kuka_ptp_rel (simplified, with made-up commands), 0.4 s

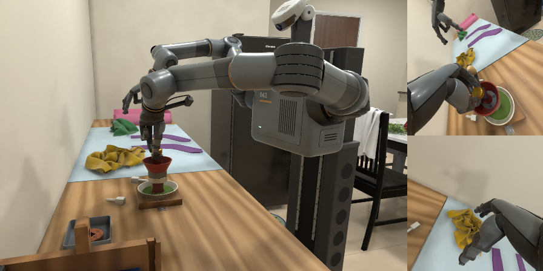R joints 44 136 -45 118 -79 53 -135, 446 -424 1039, -1 0 -100, 87 -50 -1, 96, tips 17 -13 122, 29 107 123, 6 107 125, -13 41 66. L joints 98 41 -81 98 120 -51 -28, 500 -119 965, -1 0 -100, 12 99 0, 17, tips 13 -31 122, 25 -67 125, 6 -62 124, -14 -43 56. Torso joints 571. Base. Camera 805 707 1204, -48 -85 -22, -87 49 1

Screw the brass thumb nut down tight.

R: PTP_REL {A1 0.06, A2 0.10, A3 -0.01, A4 0.09, A5 0.04, A6 0.00, A7 0.02}
R: GRIP(95.7)
L: PTP_REL {A1 -2.36, A2 -2.00, A3 3.26, A4 -3.72, A5 2.69, A6 -5.45, A7 -8.76}
L: GRIP(2.1)
L: SET_thumb({thumb_x 1.1, thumb_y 4.9, thumb_z 5.6})
L: SET_index({index_x 0.1, index_y -1.1, index_z 0.8})
L: SET_middle({middle_x 0.0, middle_y -2.3, middle_z 0.9})
